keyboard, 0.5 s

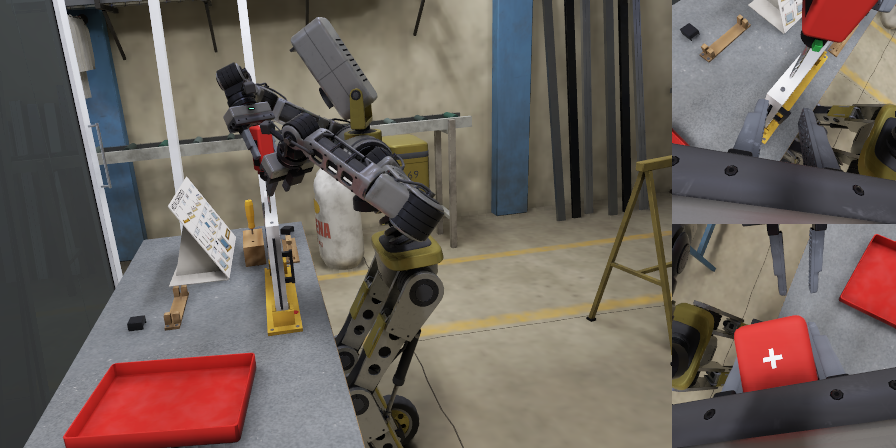R -191 236 1347, 35 84 -41, -76 0 -65, 42. L -159 309 1269, -36 69 62, 83 -7 55, 32. Base. Camera 1436, -2 31 95, 100 8 0

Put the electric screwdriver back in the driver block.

R> a31 r3 w92 e20 x10
